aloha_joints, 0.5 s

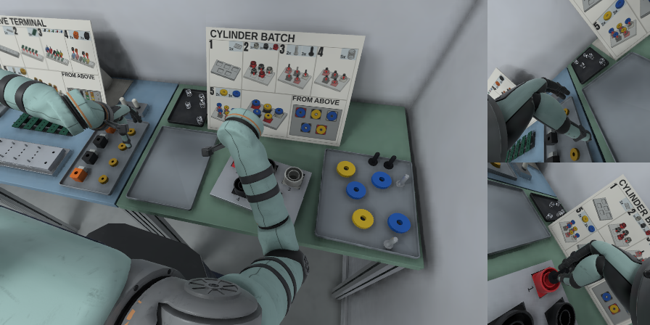R joints 29 16 -18 119 60 -119 54, 458 -104 92, 0 0 -100, 92 40 0, 3, tips 12 29 104, 21 44 106, 5 45 105. L joints 79 66 -81 138 80 -109 145, 403 181 131, 0 -1 -100, -96 -27 0, 76, tips 13 6 104, 17 -83 105, 3 -83 105. Torso joints 283. Base. Camera 74 -296 661, 50 24 -83, 32 -94 -8
[1.376, 1.154, -1.421, 2.417, 1.395, -1.899, 2.522, 0.94, 0.013, 0.006, 0.104, 0.017, -0.083, 0.105, 0.003, -0.083, 0.105, 0.505, 0.271, -0.319, 2.079, 1.049, -2.085, 0.947, 0.04, 0.012, 0.029, 0.104, 0.021, 0.044, 0.106, 0.005, 0.045, 0.105, 0.283, 0.000, 0.000, 0.000]

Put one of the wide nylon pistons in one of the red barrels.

[1.376, 1.154, -1.420, 2.417, 1.395, -1.899, 2.522, 0.94, 0.013, 0.005, 0.104, 0.017, -0.083, 0.105, 0.003, -0.083, 0.105, 0.494, 0.274, -0.324, 2.077, 1.035, -2.063, 0.933, 0.00, 0.014, 0.036, 0.102, 0.019, 0.037, 0.103, 0.005, 0.043, 0.104, 0.283, 0.000, 0.000, 0.000]
